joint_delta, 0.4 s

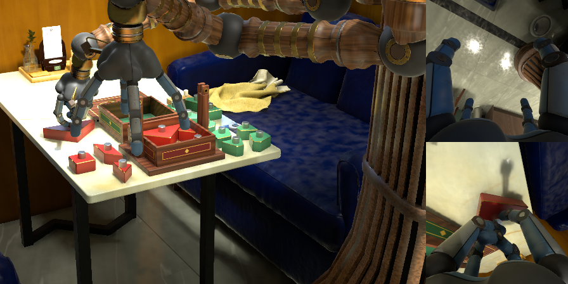R joints 62 85 -108 75 68 -65 78, 768 -643 56, 19 -28 -94, 53 -78 34, 0, tips 0 14 156, 19 0 178, 0 -25 113, -18 -1 178. L joints -52 81 66 106 -88 -115 38, 652 184 358, 0 0 -100, 0 -100 0, 195, tips 0 110 179, 110 0 179, 0 -110 179, -110 0 179. Torso joints 240. Base. Camera 773 1525 895, -20 -90 -39, -98 20 2

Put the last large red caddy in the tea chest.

R503518499514514495504500t500501499i487501493m500499501r513500493 L500499501501501500500500 T501 B500500500
